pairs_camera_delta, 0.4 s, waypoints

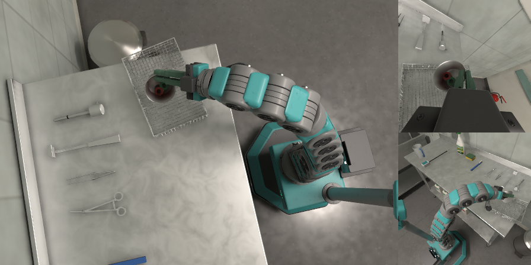R -98 -142 904, -81 -21 56, -2 -93 -37, 4. Camera 1924, -1 -14 -99

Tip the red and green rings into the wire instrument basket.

position x=-1 y=-37 z=+1 rotation rx=+12.7 ry=+1.7 rz=-3.6 grip=-4
